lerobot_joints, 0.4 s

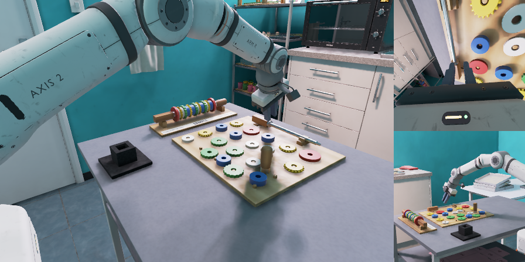R joints -9 61 53 15 41 -89, 862 170 84, 40 23 -88, -91 6 -40, 19. Torso joints 443. Base. Camera 227 -328 389, 51 75 -42, 81 -58 -4
{"j1.pos": -9.4, "j2.pos": 60.6, "j3.pos": 53.3, "j4.pos": 14.5, "j5.pos": 40.7, "j6.pos": -88.7, "grip.pos": 17, "t1.pos": 443.2, "forward.pos": 0.0, "left.pos": 0.0, "turn_left.pos": 0.0}

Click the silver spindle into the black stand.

{"j1.pos": -9.1, "j2.pos": 64.7, "j3.pos": 46.4, "j4.pos": 14.2, "j5.pos": 43.2, "j6.pos": -89.1, "grip.pos": 17, "t1.pos": 443.3, "forward.pos": 0.2, "left.pos": 0.0, "turn_left.pos": 0.0}
